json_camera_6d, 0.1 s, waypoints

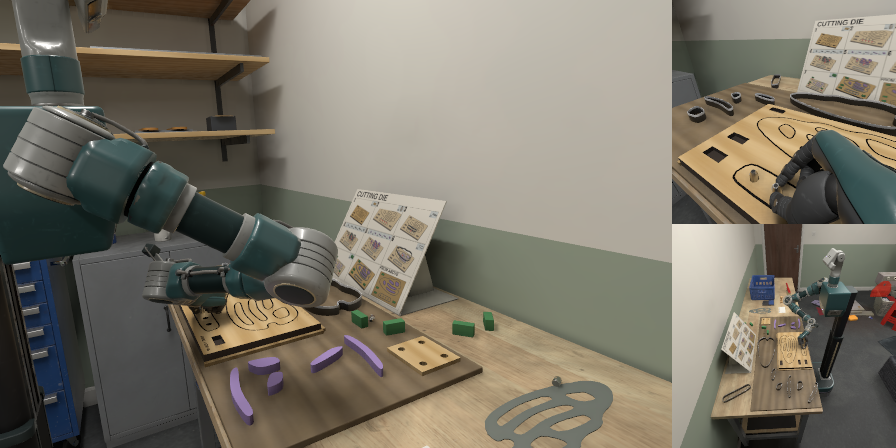R -322 200 987, -32 67 67, 72 -30 63, 1, tips 15 35 124, 16 58 126, 7 44 68, -10 41 60, -21 40 54. Base. Camera 416, -5 -98 -19
{"arm": {"position": [-0.322, 0.200, 0.987], "rotation": [-0.622, -0.684, 0.381, 0.715, -0.298, 0.632], "gripper": 0.001, "thumb": [0.015, 0.035, 0.124], "index": [0.016, 0.058, 0.126], "middle": [0.007, 0.044, 0.068], "ring": [-0.010, 0.041, 0.060], "little": [-0.021, 0.040, 0.054]}, "base": [0.000, 0.000, 0.000]}

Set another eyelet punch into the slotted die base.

{"arm": {"position": [-0.320, 0.200, 0.988], "rotation": [-0.593, -0.695, 0.406, 0.723, -0.238, 0.649], "gripper": 0.000, "thumb": [0.016, 0.041, 0.123], "index": [0.016, 0.052, 0.124], "middle": [0.007, 0.044, 0.067], "ring": [-0.010, 0.041, 0.060], "little": [-0.021, 0.041, 0.054]}, "base": [0.000, 0.000, 0.000]}
